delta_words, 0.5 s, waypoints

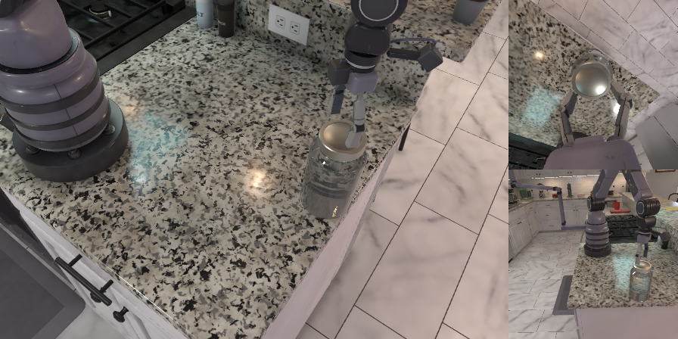R 144 414 430, 0 100 0, 22 0 -98, 60. Camera 612, 2 77 63, 100 -3 0

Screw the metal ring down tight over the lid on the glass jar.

R up 70 tipaway 0 open 32
